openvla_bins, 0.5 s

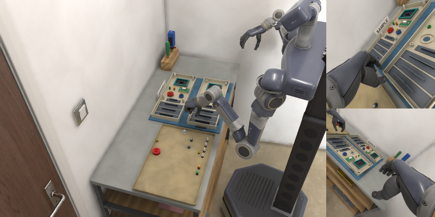R 524 -374 1884, -16 82 55, -99 -12 -11, 66, tips 14 6 125, 21 87 126, 4 87 125, -12 88 122, -28 89 109. L 164 25 1677, 2 73 69, 77 43 -48, 12, tips 15 -28 125, 15 -66 126, 7 -44 74, -10 -40 66, -21 -39 60. Base. Camera 1228, -5 -75 -66

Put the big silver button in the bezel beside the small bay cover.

128 128 128 128 128 128 176 128 128 128 128 128 128 128 128 128 128 128 128 128 128 128 94 170 112 126 80 89 31 128 128 128 128 128 128 128 128 128 128 128 128 128 128 128 128 128 128
